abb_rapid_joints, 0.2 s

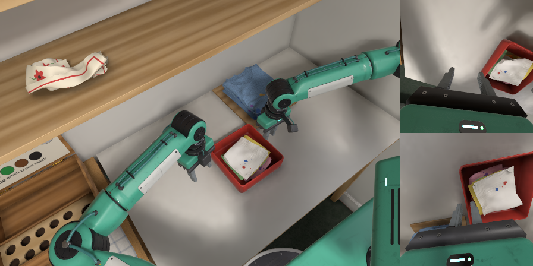R joints 104 46 -110 116 95 -76 65, 517 -193 107, 1 2 -100, -4 100 2, 20. L joints 88 34 -82 109 98 -97 -89, 505 102 159, -13 -3 -99, 27 -96 -1, 57. Torso joints 547. Base. Camera 134 279 938, 52 -26 -81, -53 -84 -7
T_ROB_R: MoveAbsJ [104.1,45.7,-109.5,115.6,94.9,-76.1,65.3], vmax, fine, tool0;
T_ROB_R: g_MoveTo 20.2;
T_ROB_L: MoveAbsJ [87.9,34.1,-82.0,109.0,98.0,-97.3,-88.8], vmax, fine, tool0;
T_ROB_L: g_MoveTo 57.3;
Set_torso [547.3];
Set_base [0.0,0.0,0.0];

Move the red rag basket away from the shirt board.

T_ROB_R: MoveAbsJ [103.8,45.2,-110.0,114.5,94.8,-76.2,64.6], vmax, fine, tool0;
T_ROB_L: MoveAbsJ [89.2,40.9,-82.1,114.1,100.5,-96.9,-87.3], vmax, fine, tool0;
T_ROB_L: g_MoveTo 59.8;
